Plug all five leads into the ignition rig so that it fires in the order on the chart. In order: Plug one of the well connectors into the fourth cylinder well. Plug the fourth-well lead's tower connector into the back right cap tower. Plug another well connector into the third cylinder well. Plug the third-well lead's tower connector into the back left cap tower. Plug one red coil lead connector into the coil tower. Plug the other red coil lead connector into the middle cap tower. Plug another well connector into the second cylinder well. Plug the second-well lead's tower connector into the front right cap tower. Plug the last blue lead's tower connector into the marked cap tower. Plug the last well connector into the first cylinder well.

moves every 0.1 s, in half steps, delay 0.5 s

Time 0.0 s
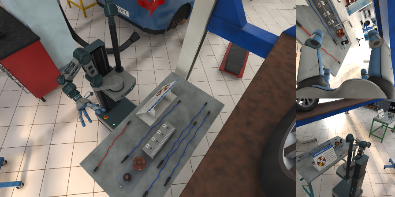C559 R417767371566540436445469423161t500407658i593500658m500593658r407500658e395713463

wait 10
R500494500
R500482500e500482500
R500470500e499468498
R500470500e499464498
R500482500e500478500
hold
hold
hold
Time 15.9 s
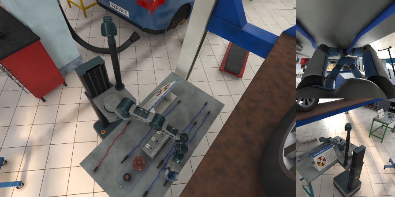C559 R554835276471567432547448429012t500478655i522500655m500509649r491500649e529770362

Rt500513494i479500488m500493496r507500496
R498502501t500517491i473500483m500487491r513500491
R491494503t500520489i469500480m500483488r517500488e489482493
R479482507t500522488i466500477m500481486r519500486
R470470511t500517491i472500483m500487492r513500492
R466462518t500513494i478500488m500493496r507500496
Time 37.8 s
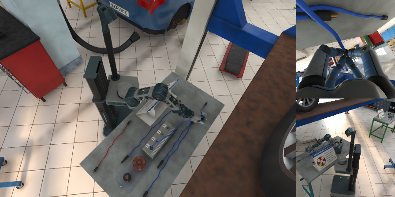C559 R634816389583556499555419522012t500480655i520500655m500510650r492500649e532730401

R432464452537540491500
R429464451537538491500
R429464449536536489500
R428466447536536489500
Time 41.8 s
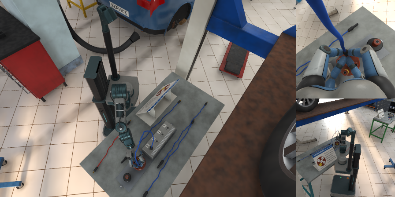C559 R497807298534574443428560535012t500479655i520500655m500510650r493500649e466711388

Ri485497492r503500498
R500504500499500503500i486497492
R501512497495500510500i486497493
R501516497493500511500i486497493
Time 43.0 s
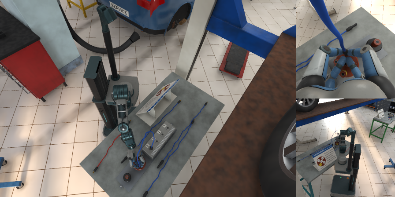C559 R497810298530574440425557533016t500478656i520500654m500512651r491500650e468712387

Rt499515493i481496489m500490494r508500495
R500502500t499518491i477496486m500486491r512500492
Rt499520489i474496483m500483488r515500489
Rt499522487i470496480m500480486r518500487
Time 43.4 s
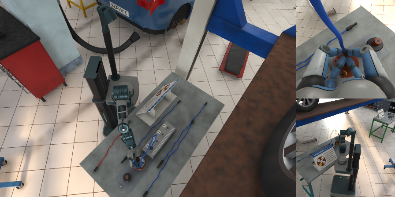C559 R497811298530574440425557533016t500477656i520500655m500512651r491500650e468712386

Rt499524486i468496477m500478483r521500484
Rt499524486i468496477
R500504500t499523487i468496478r520500485
R500508500t499523487i468496478
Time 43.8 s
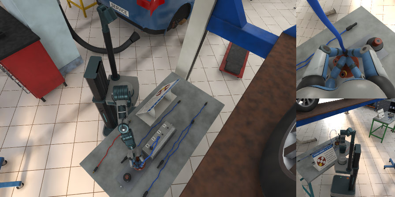C559 R497812298530574440425557533014t500478656i519500654m500511650r492500650e468712386

R500514500t499523487i468496478
R501516502501500502500t499524486i469496478
R503516501t499524486i469496478
R501518502t499524487i469495479
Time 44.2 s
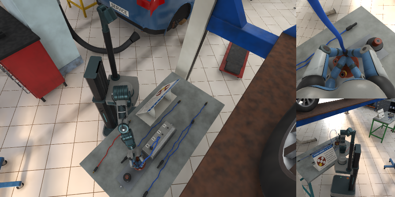C559 R497812298530574440425557533013t500479655i519500654m500510650r493500649e468712386

R501520502t499524486i469495479
R501522502t499524486i469495479
R501524502t499524486i469495479
R500520500t499524486i469495479
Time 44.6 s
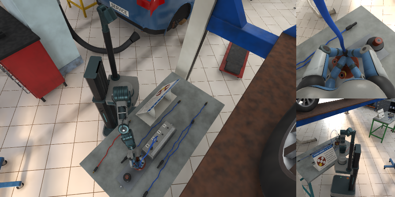C559 R497813298530574440425557532013t500479655i518500654m500510650r493500649e469713385

R501522502t499524486i470495479
Ri468500478
hold
hold
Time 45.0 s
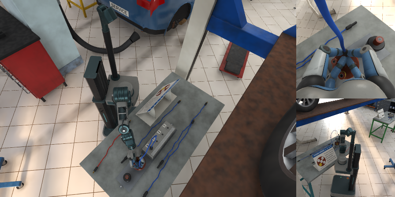C559 R497815297530573439425557532013t500478655i518500654m500510650r493500649e469713384

hold
R501514502
R501508502
R501502502
R501496502
hold
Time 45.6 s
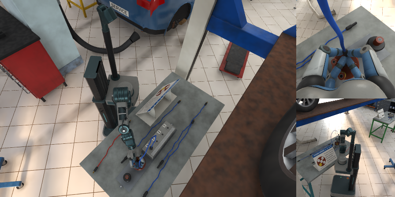C559 R497815297530573438425558531013t500478655i518500653m500510650r493500649e469713383

hold
R500500500t500519490i475500484m500483488r515500489
Rt500507497i491500496m500494497r505500497
Rt500499500i501500500m500501500r499500500
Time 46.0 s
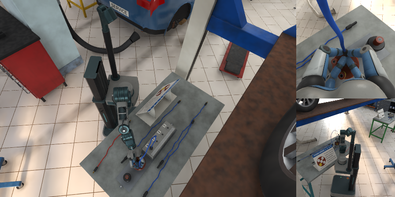C559 R497815298530574440424557532013t500479655i518500654m500510650r493500649e469713384

Rt500497500i503500500m500503500r497500500
R500498500t500496500i504500500m500504500r496500500
R498496505t500491500i512500501m500513503r484500504
R493492515t500489501i515500503m500516505r482500506
R489488527t500494501i510500503m500515505r483500506
R483480540i504500502m500513505r489500504e481484543
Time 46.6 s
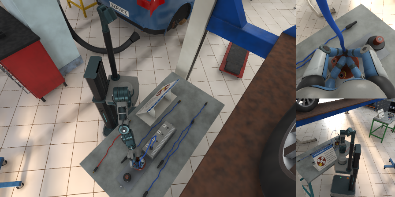C559 R497815298530574440424557533016t500477656i520500654m500512651r491500650e469713384

R477472549m500513504r493500502e477480559
R470450553499498503500i499500500e476478581
R465428551498494505500m500502500
R451412530494486513500m500499500
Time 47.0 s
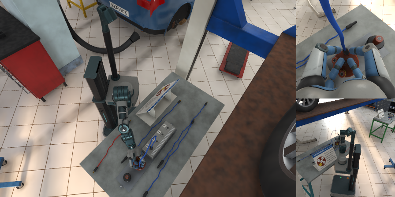C559 R497813299530574440424557532035t500468656i530500655m500521653r478500653e469712386

R440406505492480518500
R436404489488476521500
R440410486488476521500
R461442491492484513500
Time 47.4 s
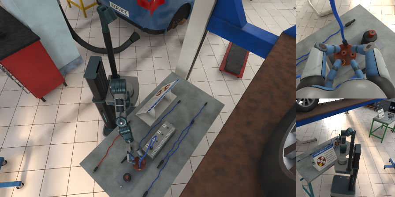C559 R492807309529574440424556532051t500466657i534500657m500535658r467500657e464708398

hold
hold
hold
R471462491493492511500
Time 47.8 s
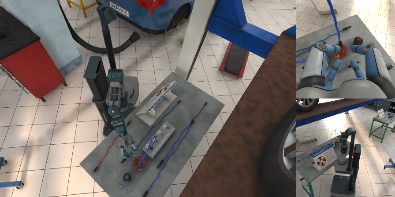C559 R479785311528573438413547516050t500466657i534500657m500534658r467500657e457707417

R445426482487482522500
R433408479485476524500e470500506
R434412477486476526500e469500496
R445414471485476529500
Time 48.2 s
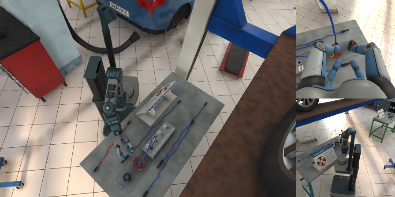C559 R475780310529573438411544510050t500466657i534500657m500534658r467500657e456707417

R459414464483476529500
R482420451484476531500
R507432438484476533500
R549452429486480531500
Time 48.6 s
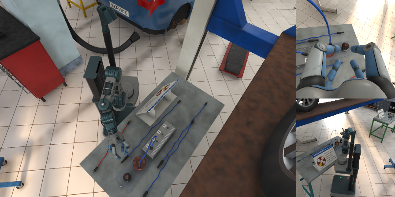C559 R466768307527571435406533498050t500466657i534500657m500534658r467500657e453707419

R581472424488484526500
R603492425490488520500
R610506429493492515500
R616516433496496512500
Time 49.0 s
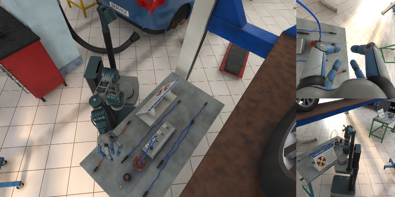C559 R457750300523569432403510478050t500466657i534500657m500534658r467500657e450706414

R619522434495496510500
R618530437494494513500
R613536441493492517500
R608544446493490522500
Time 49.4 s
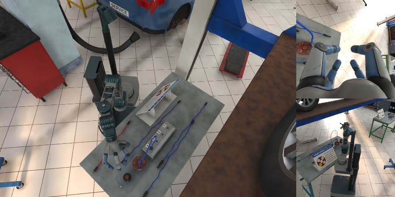C559 R471743284519568429407489465050t500466657i534500657m500534658r467500657e457708401

R602552453493488528500
R589560464491486535500
R577566477493484541500
R562572490497482544500
